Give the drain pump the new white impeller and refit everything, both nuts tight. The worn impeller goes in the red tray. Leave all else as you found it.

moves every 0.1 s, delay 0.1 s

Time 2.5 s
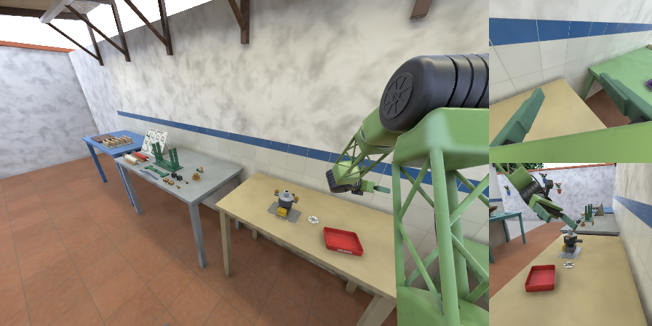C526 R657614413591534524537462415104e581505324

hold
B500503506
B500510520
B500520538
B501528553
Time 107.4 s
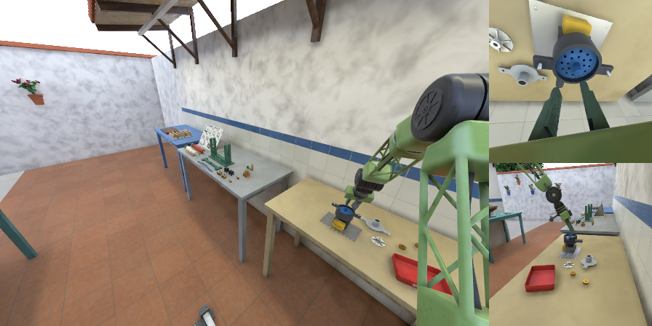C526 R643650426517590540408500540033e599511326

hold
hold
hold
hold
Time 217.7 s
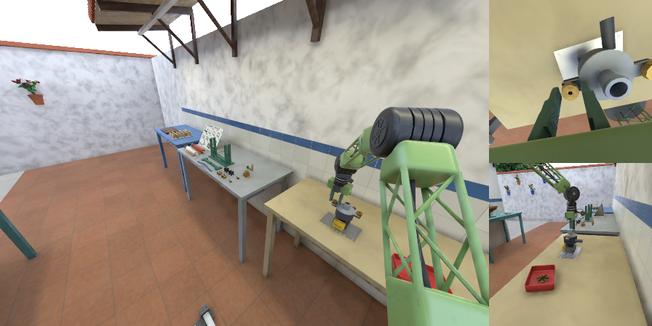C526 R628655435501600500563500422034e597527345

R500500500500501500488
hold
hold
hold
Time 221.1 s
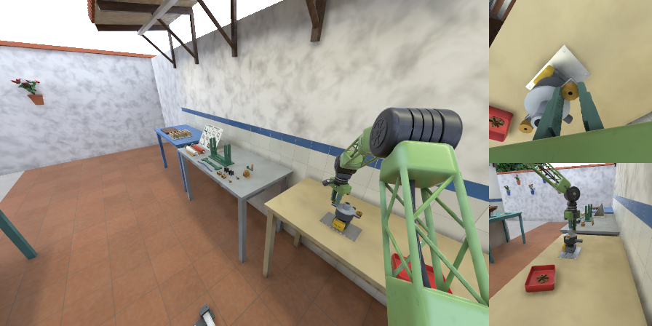C526 R629656435501600500489500599025e597528345

R499500500500542500500
R499500500500542500500
R499500500501542500500
R499500500501541500500
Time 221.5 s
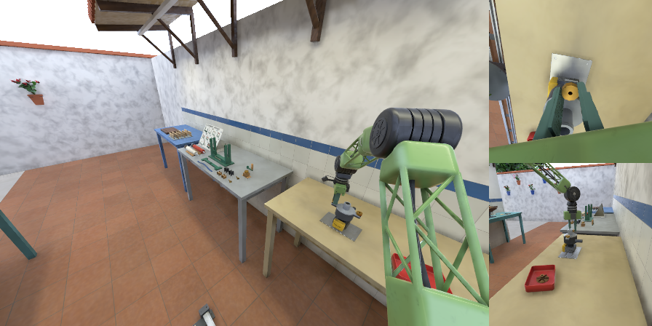C526 R629656435500600499549500587025e597528345

R499500500500541500500
R499500500500542500500
R499500500500542500500
R499500500500542500500
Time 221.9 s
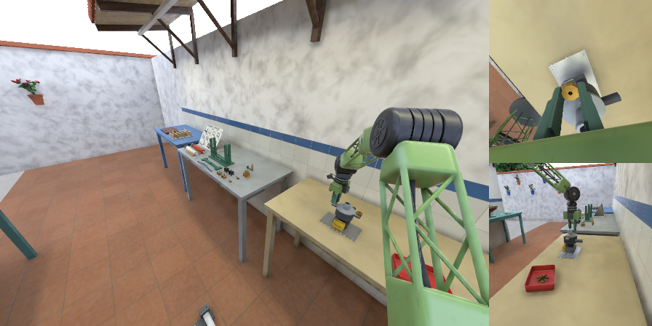C526 R629656435500600500590500543025e597528345

R499500500500540500500
R500500500500530500500
R500500500500519500510
R500500500500509500509
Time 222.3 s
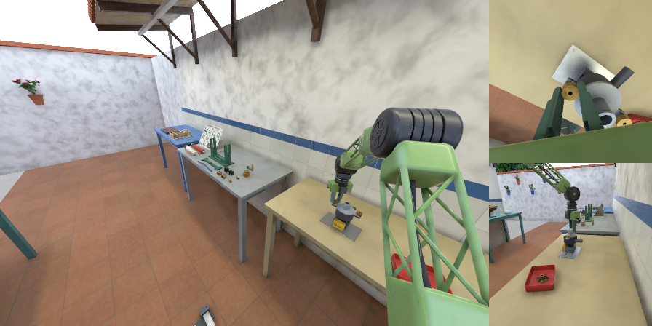C526 R629656435500600500600500494025e597528345

hold
hold
R500500500500497500500
R500500500500483500500
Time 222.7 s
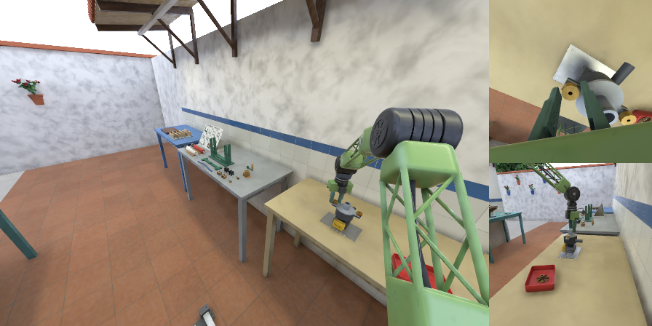C526 R629656435500600500599500490034e597528345

R500500500500467500500
R500500500500460500500
R500500500500458500500
R500500500500458500500
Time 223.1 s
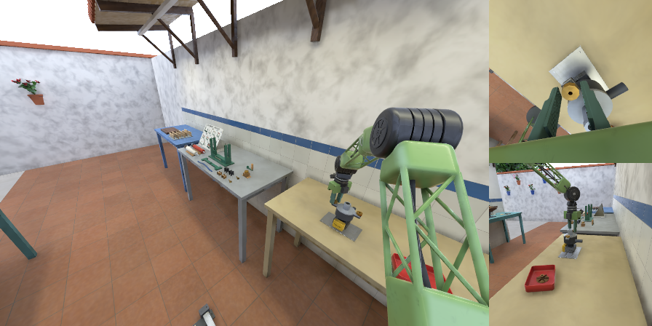C526 R629656435500600500593500535034e597528345

R499500500500458500500
R499500500500459500500
R500500500500459500500
R501500500500458500500
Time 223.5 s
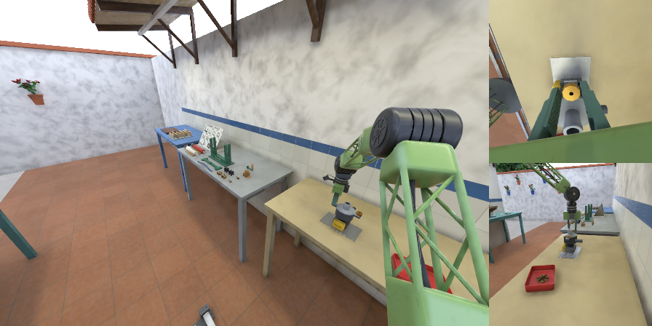C526 R628656435500600500556500583034e597528345

R500500500500458500500
R500500500500458500500
R500500500500458500500
R500500500500459500500
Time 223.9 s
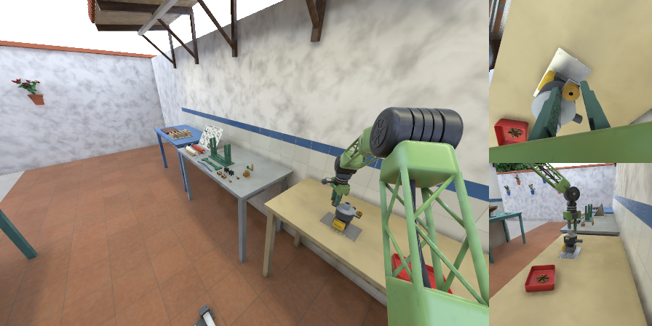C526 R628656435500600500497500600034e597527345

R500500500499459500500
R500500500499458500500
R500500500500458500500
R500499500500458500500
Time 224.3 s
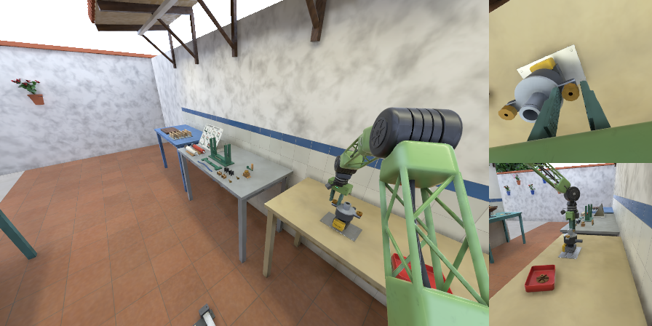C526 R628656435500600500440501580034e597528345

R500500500500458500500
R500501500500458500500
R500500500500459500500
R500500500500459500500
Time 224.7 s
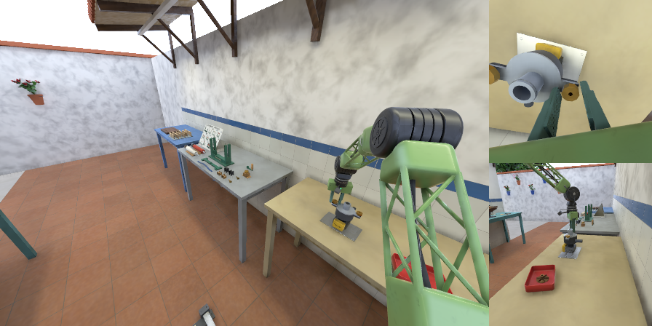C526 R628656435501600500405500530034e597527345

R500500500499458500500
R500500500499458500500
R500500500500458500500
R500500500500458500500
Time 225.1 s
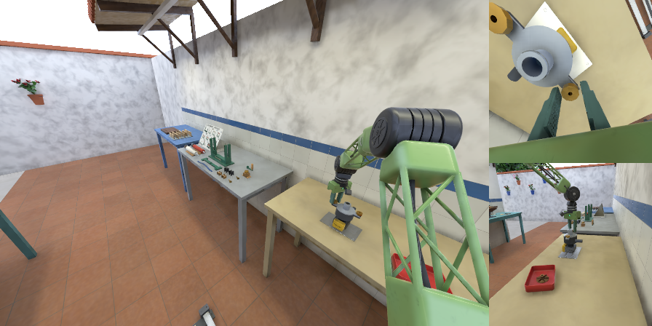C526 R628656435501600500405500470034e597528345

R500499500500459500500
R500500500500459500500
R500500500500458500500
R500500500500458500500
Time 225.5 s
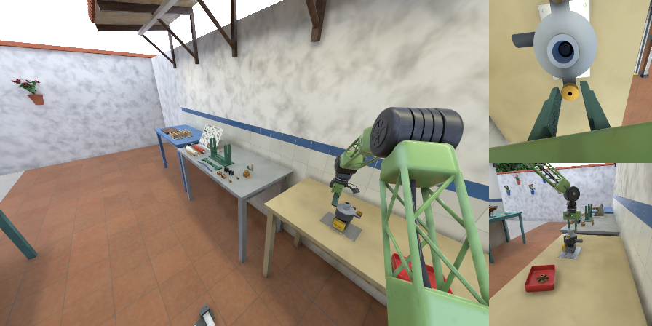C526 R628656435501600500440500420034e597527345

R500501500499458500500
R500500500499458500500
R500500500500458500500
R500500500500459500500
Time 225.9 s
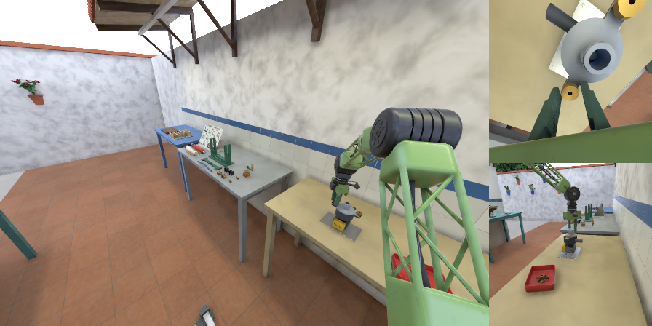C526 R628656435501600499497499400034e597528345

R500500500500459500500
R500500501500460500500
R500499500500470500500
R500500500500481500500
